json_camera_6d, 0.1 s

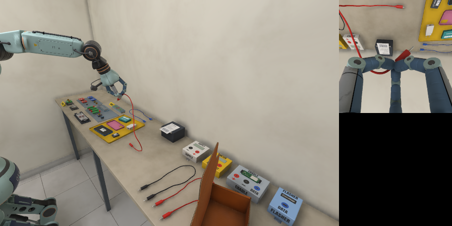R -254 -88 869, 32 72 61, -26 -55 79, 1, tips 0 -10 132, 5 3 129, -8 5 132. Base. Camera 629, 1 -90 -43
{"arm": {"position": [-0.254, -0.088, 0.869], "rotation": [-0.910, 0.416, -0.012, -0.262, -0.550, 0.793], "gripper": 0.001, "thumb": [0.000, -0.010, 0.132], "index": [0.005, 0.003, 0.129], "middle": [-0.008, 0.005, 0.132]}, "base": [0.000, 0.000, 0.000]}

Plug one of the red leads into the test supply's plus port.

{"arm": {"position": [-0.251, -0.132, 0.852], "rotation": [-0.835, 0.549, -0.050, -0.359, -0.473, 0.804], "gripper": 0.001, "thumb": [0.000, -0.004, 0.128], "index": [0.001, 0.001, 0.127], "middle": [0.000, 0.000, 0.127]}, "base": [0.000, 0.000, 0.000]}
